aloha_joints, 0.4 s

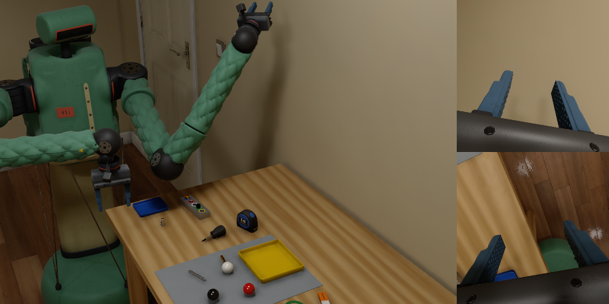R joints 93 26 -87 98 89 -94 74, 788 12 183, 6 -1 -100, -4 -100 1, 75. L joints 73 -3 38 112 33 42 38, 452 667 668, -68 63 38, 70 71 9, 50. Torso joints 580. Camera 2347 -206 1117, -84 32 -44, 37 93 -2
[1.272, -0.054, 0.659, 1.951, 0.581, 0.738, 0.666, 0.46, 1.627, 0.455, -1.511, 1.705, 1.560, -1.635, 1.283, 0.68, 0.580]

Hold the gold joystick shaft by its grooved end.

[1.168, 0.121, 0.519, 1.781, 0.397, 0.742, 0.650, 0.46, 1.607, 0.387, -1.521, 1.642, 1.511, -1.611, 1.296, 0.68, 0.590]
